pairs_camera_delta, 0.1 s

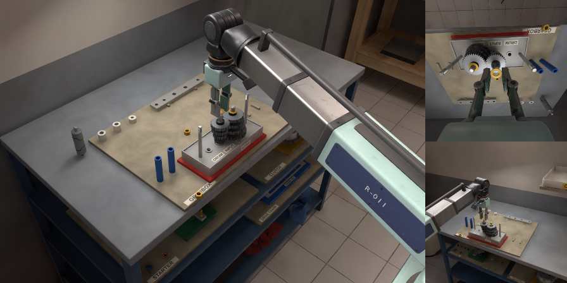R 20 -89 1089, -2 75 66, -66 48 -57, 23. Base. Camera 826, 1 -75 -66

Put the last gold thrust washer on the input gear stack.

position x=+1 y=+11 z=+9 rotation rx=-0.1 ry=+0.0 rz=+0.0 grip=-10 | base forward=+0 left=+0 turn_left=+0.0
